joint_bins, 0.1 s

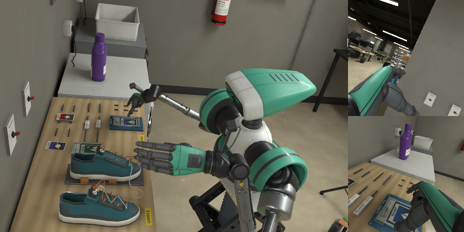R joints -22 37 50 121 15 -88 88, 315 -639 95, 43 -11 -90, -21 -98 2, 58, tips 15 -3 124, 15 97 125, 7 44 74, -10 41 66, -21 39 60. L joints 55 43 2 127 55 -70 79, 496 192 510, 54 -80 -28, -82 -42 -39, 96, tips 15 12 123, 21 -106 124, 4 -106 125, -13 -107 122, -28 -104 102. Torso joints 254. Base. Camera 782 865 1062, -37 -77 -53, -93 35 15

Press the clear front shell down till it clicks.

131 133 132 130 132 120 125 154 128 128 128 128 128 128 128 128 128 128 128 128 128 128 128 128 128 128 128 128 128 128 255 128 128 128 128 128 128 128 128 128 128 128 128 128 128 128 128 128 128 128
